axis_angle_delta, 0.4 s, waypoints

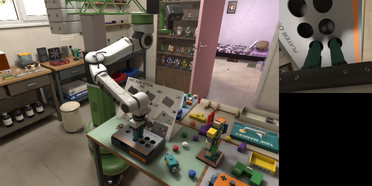R 519 -385 64, -3 -3 -100, -20 -98 3, 24. Base. Camera 903 -1016 686, -46 78 -43, 86 50 -1

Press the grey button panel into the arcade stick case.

position: 0.3 0.2 -0.3; rotation: -0.17 0.85 -0.50 0.1; gripper: 0.0
